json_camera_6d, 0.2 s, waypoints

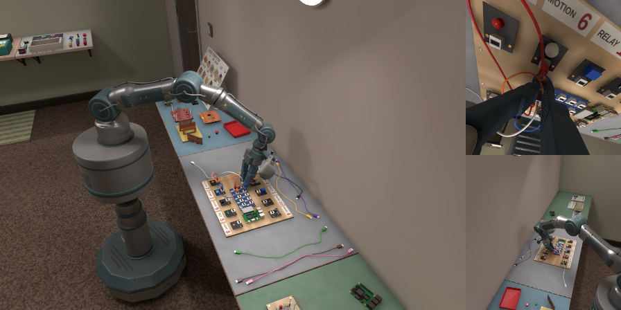R 58 127 1565, -34 88 32, 51 46 -73, 9. Base. Camera 1063, -3 -81 -58
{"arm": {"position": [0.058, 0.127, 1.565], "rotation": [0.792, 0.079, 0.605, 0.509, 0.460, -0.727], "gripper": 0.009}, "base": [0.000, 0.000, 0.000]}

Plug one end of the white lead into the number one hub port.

{"arm": {"position": [0.058, 0.130, 1.568], "rotation": [0.794, 0.064, 0.605, 0.516, 0.457, -0.725], "gripper": 0.007}, "base": [0.000, 0.000, 0.000]}
